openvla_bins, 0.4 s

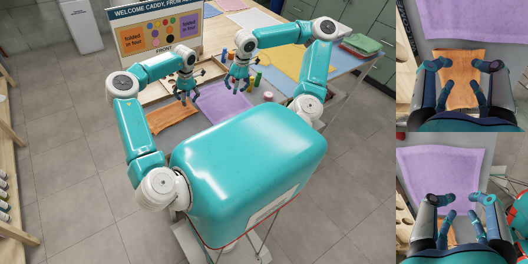R 163 -190 964, -3 62 78, -24 75 -61, 36, tips 0 -25 123, 25 0 123, 0 25 123, -25 0 123. L -51 -148 1000, -1 63 77, 98 16 -12, 50, tips 0 32 123, 32 0 123, 0 -32 123, -32 0 123. Base. Camera 747, 2 -63 -78

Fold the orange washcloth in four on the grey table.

186 123 134 128 128 130 73 128 128 128 128 128 128 128 128 128 128 128 128 131 147 157 128 128 128 101 128 128 128 128 128 128 128 128 128 128 128 128 128 128 128
